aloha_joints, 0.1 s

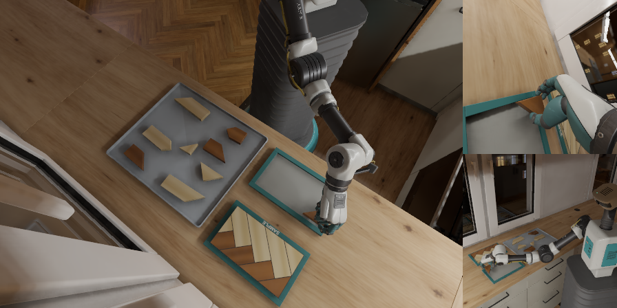R joints 45 1 49 -23 -58 16, 671 -316 49, -1 -25 -97, 96 -26 6, 38, tips 15 19 124, 24 72 125, 6 72 126, -10 42 57, -22 42 51. Torso joints 442. Base. Camera 702 -619 851, -38 15 -91, 38 92 -1
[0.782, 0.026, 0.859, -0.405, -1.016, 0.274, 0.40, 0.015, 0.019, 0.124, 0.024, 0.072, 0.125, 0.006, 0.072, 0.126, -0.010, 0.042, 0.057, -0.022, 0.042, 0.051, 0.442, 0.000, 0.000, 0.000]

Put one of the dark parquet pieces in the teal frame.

[0.724, 0.028, 0.902, -0.424, -0.948, 0.311, 0.25, 0.016, 0.027, 0.123, 0.024, 0.069, 0.125, 0.006, 0.067, 0.124, -0.010, 0.042, 0.057, -0.022, 0.042, 0.051, 0.442, 0.000, 0.000, 0.000]
